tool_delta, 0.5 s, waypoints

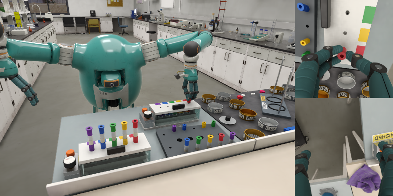R -456 290 603, 0 100 -1, 99 0 15, 126, tips 0 -75 146, 12 74 147, -12 74 147. L 208 406 904, 3 100 -5, -35 6 93, 5, tips 0 11 145, 12 -10 146, -12 -12 146. Camera 527, 0 41 91, 100 -1 0

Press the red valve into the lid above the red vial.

R500500500500501500500 L499502518500500500495t500483492i500513495m500514494
